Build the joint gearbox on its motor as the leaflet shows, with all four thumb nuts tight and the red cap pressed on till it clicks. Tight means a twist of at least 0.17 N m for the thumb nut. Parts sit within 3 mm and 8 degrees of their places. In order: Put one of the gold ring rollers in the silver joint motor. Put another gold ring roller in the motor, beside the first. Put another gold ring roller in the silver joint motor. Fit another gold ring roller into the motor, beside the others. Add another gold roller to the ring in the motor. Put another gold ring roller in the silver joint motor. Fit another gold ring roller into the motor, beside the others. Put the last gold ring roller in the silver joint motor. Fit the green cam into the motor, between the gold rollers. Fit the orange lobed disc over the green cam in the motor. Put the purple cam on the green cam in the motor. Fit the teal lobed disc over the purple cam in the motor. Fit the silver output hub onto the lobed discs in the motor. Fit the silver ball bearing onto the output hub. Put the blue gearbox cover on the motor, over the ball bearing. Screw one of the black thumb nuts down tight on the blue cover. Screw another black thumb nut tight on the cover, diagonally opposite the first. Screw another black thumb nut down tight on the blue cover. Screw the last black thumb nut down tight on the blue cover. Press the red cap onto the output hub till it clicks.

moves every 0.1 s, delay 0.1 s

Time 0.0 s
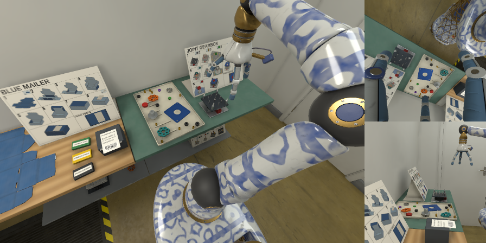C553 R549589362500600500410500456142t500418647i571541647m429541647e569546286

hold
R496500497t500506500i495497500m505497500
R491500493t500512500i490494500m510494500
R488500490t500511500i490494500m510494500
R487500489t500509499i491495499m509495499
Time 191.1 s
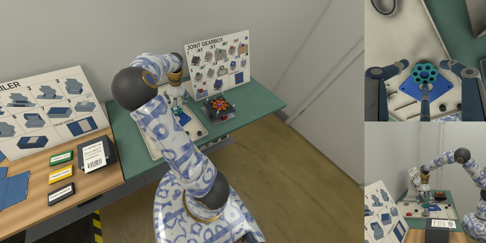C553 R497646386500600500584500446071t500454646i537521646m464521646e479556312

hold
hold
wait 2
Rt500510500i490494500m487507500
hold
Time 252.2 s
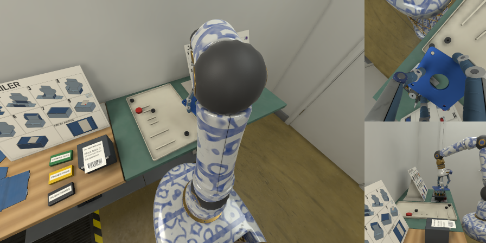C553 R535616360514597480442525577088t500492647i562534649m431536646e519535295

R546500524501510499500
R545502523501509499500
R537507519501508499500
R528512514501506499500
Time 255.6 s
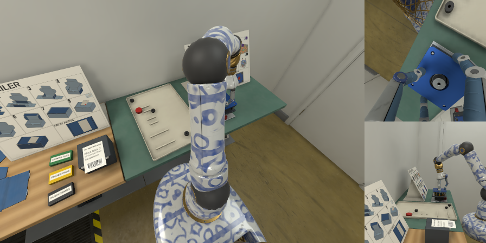C553 R557628372510597476457526586088t500492647i562534649m430536646e517544318

R500508500
R500504499
hold
hold
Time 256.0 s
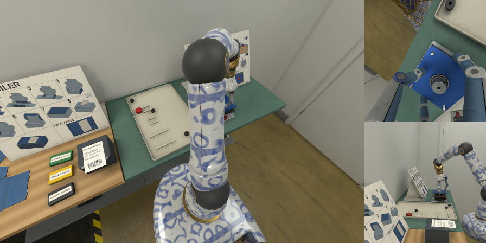C553 R557632372510597476457526586088t500492647i561535649m430536646e517545319

Rt500499499
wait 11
Ri502501501m498501501
Ri497498503m501500502
Ri494497503m502499502
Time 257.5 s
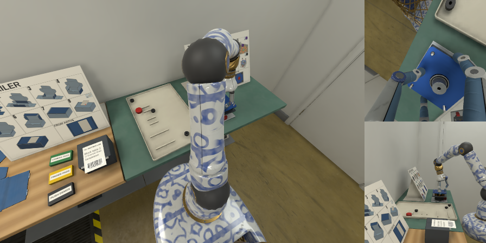C553 R557632372510597477457525586091t500491646i563535649m429536647e517545318

Ri494497503m500500501
Ri496499502m499502500
Ri498501502m499503500
Ri503504499m499503499
hold
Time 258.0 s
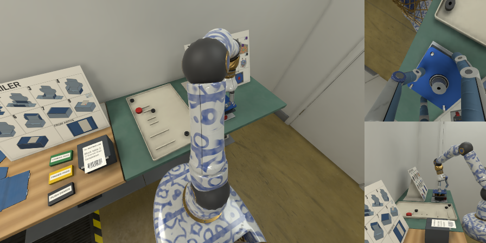C553 R557632372510597477457525586093t500491646i562535651m426539647e517545318

R501501500t500501501i513508494m501499500
Ri512506495
R500500500i506503497m502500500
Ri499499500m501501500
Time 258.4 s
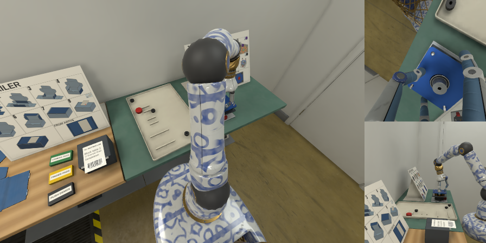C553 R557632372510597477457525586100t500492647i573542647m428539647e517545319

hold
Rt500500499m501501500
Rm501501500
hold
R500497500
R500492500
R500487500m501500501
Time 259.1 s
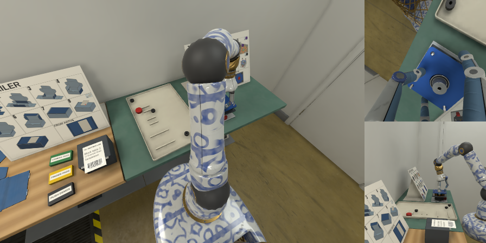C553 R557631372510597477457525586099t500492646i571541647m428540646e517545318

R500485500
R500484500
R500484500t500500501m500501500
R500488500
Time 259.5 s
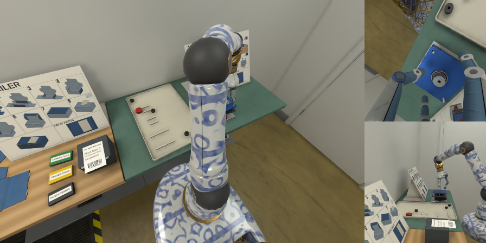C553 R557624372510597477457525587098t500492646i571540647m429540647e518543316

R500495500
R500499500
hold
hold
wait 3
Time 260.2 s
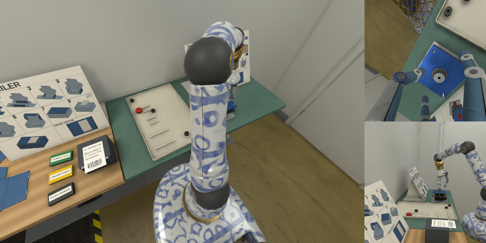C553 R557622372510597477457525586099t500492647i571540647m429541647e518543316

Rt500499500
Rt500487504
Rt500463507
Rt500447505
Rt500448498
Rt500460492
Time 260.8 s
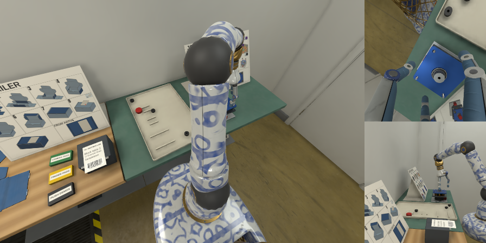C553 R557622372510597477457525586122t500457654i571540647m429541647e518543316

Rt500477493
Rt500490496
Rt500498499
Rt500505500i497499500m503499500
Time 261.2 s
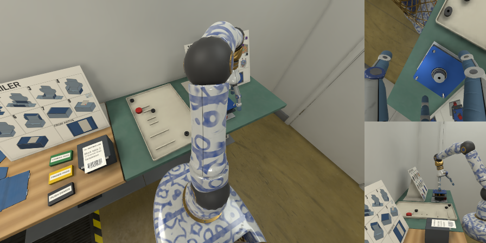C553 R557622372510597477457525586142t500418647i571540647m429541647e518543316

R500498500t500510500i492496500m508496500
R499497500500499500500t500512500i491495500m510495500
R499495499501498500500t500510499i492495499m509495499
R498493498501497500500t500507500i492496499m508495499
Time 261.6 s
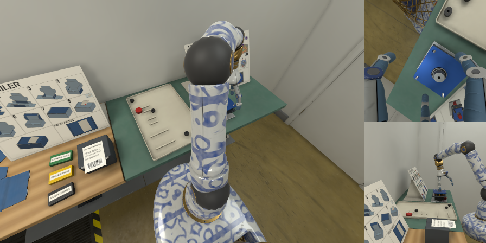C553 R557621372510597477456525586127t500429647i562536648m438536647e518543315

R496491496501496501500t500505500i492495499m509495499
R494491495501495501500t500505500i491495500m510494500
R492492492502493501500t500506500i490494500m511494500
R489495490502492501500t500507500i490494500m511494500
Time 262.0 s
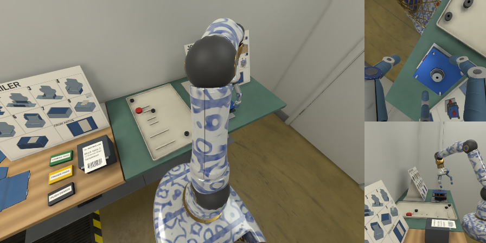C553 R555618371511597479451523584108t500436647i553531647m447530646e518541311

R487497488502491501500t500508500i490494500m510494500
R485498487502489502500t500508500i490494500m510494500
R484499485503488502500t500508500i490494500m510494500
R484499485503489502500t500508500i489494500m510494500
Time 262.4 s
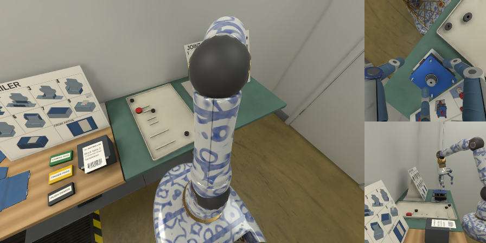C553 R549617365511598485437519575080t500447647i540523647m461522647e521535297

R484499485502488503500t500508500i489494500m510494500
R484500485502488503500t500511500i489494500m510494500
R484500485502488503500t500512500i489494500m510494500
R484500485502487503500t500512500i489494500m510494500
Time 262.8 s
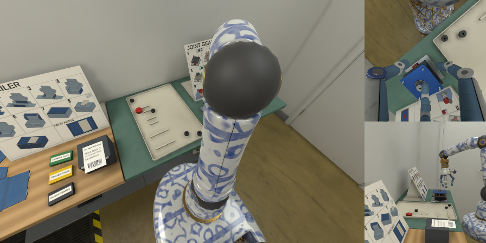C553 R543617359510599491425514565057t500456647i529516647m472516647e524533288

R483501486502487503500t500513500i490494500m510494500
R485502486502488503500t500513500i495497500m505497500
R485503486502488503500t500513500i496498500m504498500
R485503486501489503500t500504499i494496498m506497498
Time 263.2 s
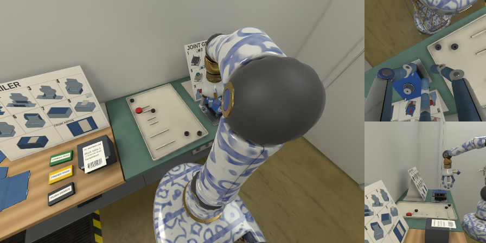C553 R535618353507600497412508548027t500475647i517510647m483510647e531533276

R486505487501490504500t500511495i483490491m517490491
R487508488501490504500t500502499i499499499m501499499
R490510490501491503500t500509497i492496496m507496496
R493511493501492502500t500497502i508505504m492505504
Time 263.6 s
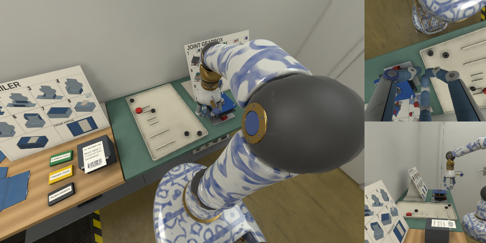C553 R529621347503600500406503533008t500483644i509505643m491505643e534533271

R495512496500494502500t500499501i502501501m499501501
R497512497500495501500t500497503i507504504m493504504
R498511499500496501500
R499510499t500500501
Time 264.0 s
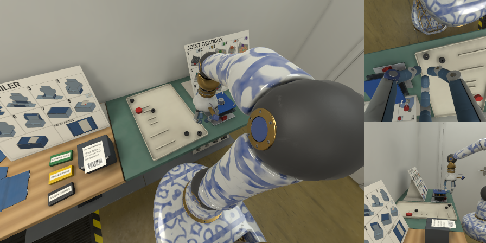C553 R527626345501600500403501524015t500482646i513507646m487507646e534533271

R500508500500499501500i502501500
R500505500
R500503500
R500502500
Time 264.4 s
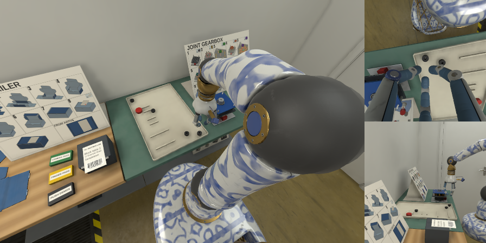C553 R526629345500600500403500523019t500482647i515509647m485509647e534533272

hold
hold
R500500500
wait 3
R500511500
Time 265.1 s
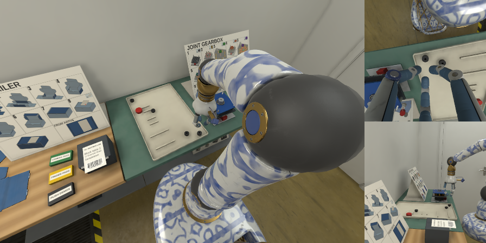C553 R526630345500600500403500523019t500482647i515509647m485509647e533533272

R500522499
R500525500
R500524500
R500525500
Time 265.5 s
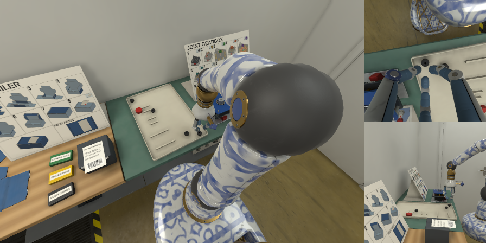C553 R526639345500600500403500523019t500482647i515509647m485509647e531533276

R499524500
R499516499
R500508500
R501504500
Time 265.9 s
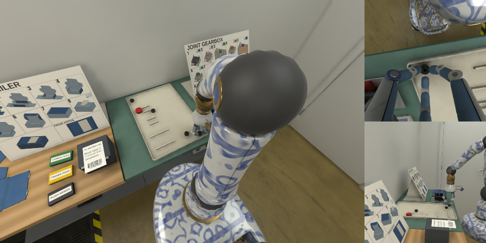C553 R526647345500600500403500523019t500482647i515509647m485509647e526533283

R500504500
hold
hold
R498500503
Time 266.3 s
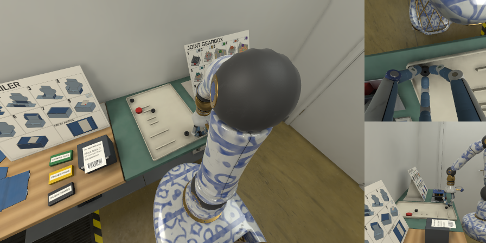C553 R526649345500600500403500523019t500482647i515509647m485509647e526533284

R497500505
R498500504
R499499501
R500497500
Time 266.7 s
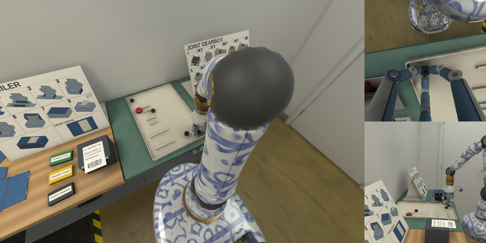C553 R525648347500600500403500523019t500482647i515509647m485509647e525533285

R500495500
R500496500
hold
hold
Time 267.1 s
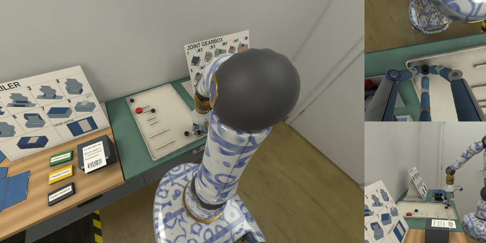C553 R525647347500600500403500523019t500482647i515509647m485509647e525533284

R500497500500493500500t500498500i502501500m498501500
R501495500500488500500t500495500i504503500m496503500
R501497500500491500500
hold
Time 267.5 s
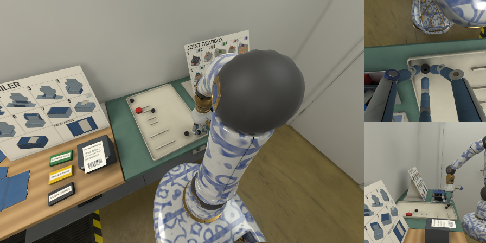C553 R525646347500600500401500512025t500479647i518510646m483510647e526533283

hold
Rm499500500
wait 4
R499502499
R498505499
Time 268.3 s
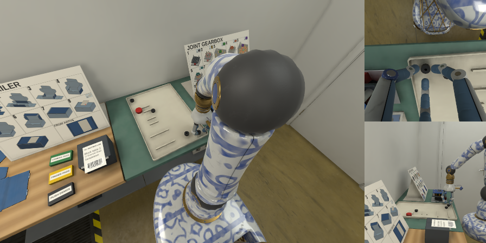C553 R525646346500600500401500511029t500477647i519512647m481511647e526533283

R499508500
R500509500
R500508500
R500505500
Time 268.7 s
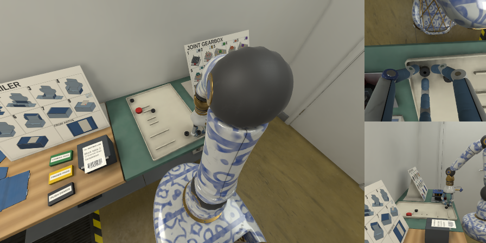C553 R525650346500600500401500511029t500477647i519512647m481511647e524533286

R500502500
hold
hold
R500500500
Rt500503500i498498500m503498500
